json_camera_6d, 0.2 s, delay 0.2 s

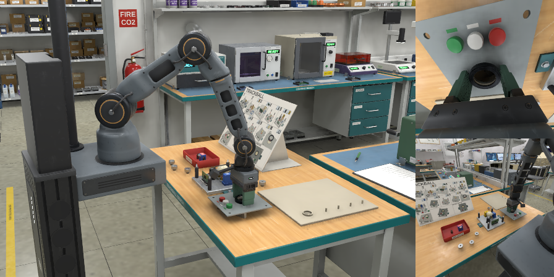R 118 195 1467, 0 95 30, -40 -27 87, 57. Base. Camera 666, 0 -95 -30
{"arm": {"position": [0.118, 0.195, 1.467], "rotation": [-0.915, 0.124, -0.383, -0.403, -0.274, 0.873], "gripper": 0.057}, "base": [0.000, 0.000, 0.000]}

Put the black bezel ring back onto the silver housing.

{"arm": {"position": [0.107, 0.129, 1.485], "rotation": [-0.915, 0.125, -0.383, -0.403, -0.274, 0.873], "gripper": 0.049}, "base": [0.000, 0.000, 0.000]}
